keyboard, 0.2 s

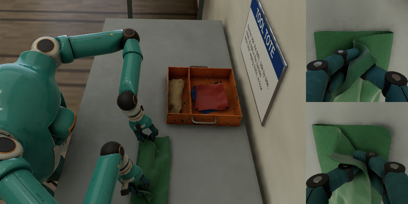R -42 987 532, 36 93 -2, -93 36 4, 0, tips 0 -1 144, 12 2 147, -12 1 146. L -9 987 757, 36 93 -3, 93 -36 -5, 0, tips 0 1 144, 12 -4 147, -12 -4 148. Base. Camera 1022, 0 71 70, 100 0 0

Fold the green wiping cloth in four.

R> a3 f5 L> a3 f3
